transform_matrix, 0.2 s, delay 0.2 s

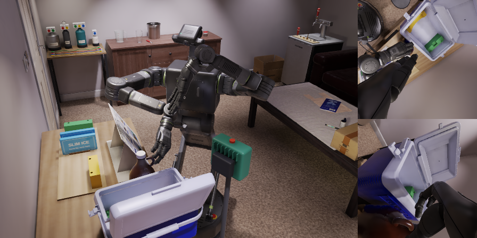R 518 -29 1007, 42 -45 -78, 81 58 10, 70, tips 16 -23 119, 19 31 95, 4 93 125, -11 73 110, -23 55 95. L 528 18 1340, 61 -78 -13, 9 -10 99, 30, tips 55 -104 75, 27 -144 97, 5 -154 102, -18 -145 97, -40 -123 85. Base. Camera 1522 404 1817, -83 -27 -49, -31 95 0
right matrix: -0.412 0.807 0.424 0.518 0.676 0.582 -0.452 -0.029 -0.612 0.100 -0.785 1.007; gripper: 0.070; thumb: 0.016 -0.023 0.119; index: 0.019 0.031 0.095; middle: 0.004 0.093 0.125; ring: -0.011 0.073 0.110; little: -0.023 0.055 0.095
left matrix: 0.786 0.087 0.613 0.528 0.619 -0.103 -0.779 0.018 -0.005 0.991 -0.135 1.340; gripper: 0.030; thumb: 0.055 -0.104 0.075; index: 0.027 -0.144 0.097; middle: 0.005 -0.154 0.102; ring: -0.018 -0.145 0.097; little: -0.040 -0.123 0.085
base: 0.000 0.000 0.000

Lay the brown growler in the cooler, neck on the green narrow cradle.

right matrix: -0.371 0.798 0.475 0.537 0.701 0.576 -0.420 -0.048 -0.609 0.178 -0.773 0.977; middle: 0.004 0.094 0.125; ring: -0.012 0.078 0.114; little: -0.023 0.058 0.099
left matrix: 0.785 0.087 0.613 0.528 0.619 -0.103 -0.779 0.018 -0.005 0.991 -0.135 1.340; thumb: 0.056 -0.104 0.075; little: -0.039 -0.122 0.086
